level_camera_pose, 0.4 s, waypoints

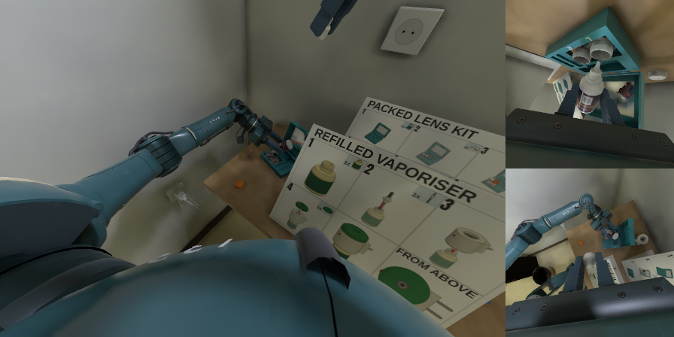R 111 52 338, -33 88 33, 77 5 64, 20. L 105 432 487, 79 56 -25, 31 -1 95, 35. Base. Head 17 49. Camera 506, 0 75 66, 100 0 0
R528513335467588533577505564020 L526608372579556475531499595035 B500500500 E500500

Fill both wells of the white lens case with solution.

R528513335467588533577505564018 L526608372579556475531498595033
